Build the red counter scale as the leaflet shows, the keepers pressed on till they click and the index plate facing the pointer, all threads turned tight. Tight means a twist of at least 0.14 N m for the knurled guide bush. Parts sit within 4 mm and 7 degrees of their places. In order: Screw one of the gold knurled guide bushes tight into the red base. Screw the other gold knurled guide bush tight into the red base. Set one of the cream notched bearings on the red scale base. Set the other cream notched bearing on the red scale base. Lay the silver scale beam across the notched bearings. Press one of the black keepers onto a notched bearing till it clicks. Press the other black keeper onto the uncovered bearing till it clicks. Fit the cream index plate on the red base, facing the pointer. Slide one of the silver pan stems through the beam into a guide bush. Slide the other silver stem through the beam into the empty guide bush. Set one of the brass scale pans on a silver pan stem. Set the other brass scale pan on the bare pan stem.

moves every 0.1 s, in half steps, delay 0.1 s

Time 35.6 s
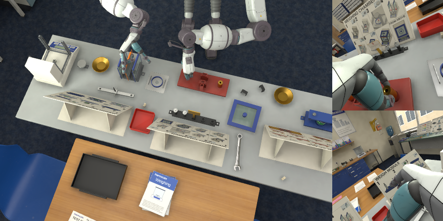C569 R439905464532558425408500461083t521486652i522625654m508555593e370878599 L507966480500600500485500599009t522462652i524421654m509444578e612941534

hold
hold
L500498500500520500500
L500498500500542500500
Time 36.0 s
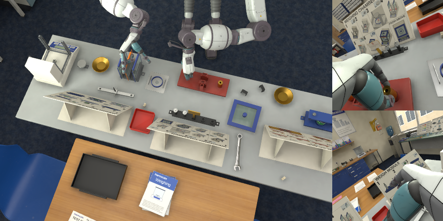C569 R439905464532558425408500461083t521486652i522625654m508555593e370878599 L506966480500600500485500599009t522462652i524421654m509444578e612941534

L500498500502566501500e570470498
L500500500502584504500
L500500500502592504500e583456500
L500498500502590504500
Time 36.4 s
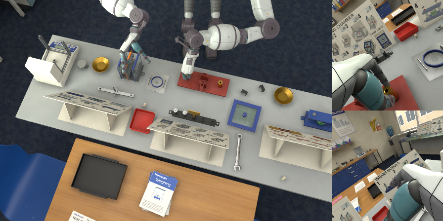C569 R439905464532557425408500461083t521486652i522625654m508555593e370878599 L506966480501600500530500595009t523462652i524421654m509444578e625936534

L498498499502574504500
L498498499502552504500
L498498499500528503500
L498498499500510503500
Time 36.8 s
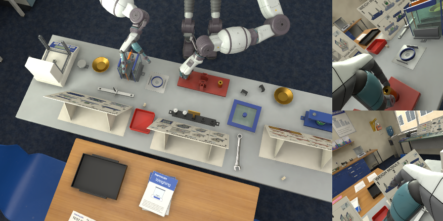C569 R439905464532558425408500461083t521486652i522625654m508555593e370878599 L506966480500600500575500566009t523462653i524421654m509444578e635928533

hold
hold
L489496492t500491498i501508498
L480494483t500499500i500500501
